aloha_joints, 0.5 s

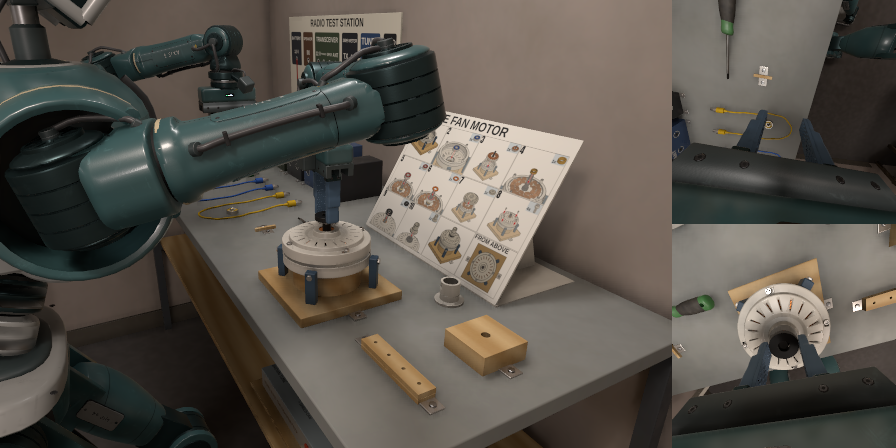R joints 105 18 -97 100 -76 86 -95, 411 -15 148, 0 1 -100, -8 -100 -1, 39. L joints 116 75 -97 120 -75 103 -47, 354 328 200, -1 1 -100, -100 5 1, 46. Torso joints 323. Base. Camera 50 -731 436, 44 82 -36, 88 -47 0
[2.029, 1.311, -1.695, 2.094, -1.304, 1.798, -0.817, 0.42, 1.833, 0.322, -1.687, 1.745, -1.330, 1.492, -1.664, 0.35, 0.323, 0.000, 0.000, 0.000]

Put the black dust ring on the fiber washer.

[2.029, 1.311, -1.695, 2.094, -1.304, 1.798, -0.817, 0.42, 1.806, 0.320, -1.706, 1.753, -1.360, 1.468, -1.657, 0.32, 0.323, 0.000, 0.000, 0.000]
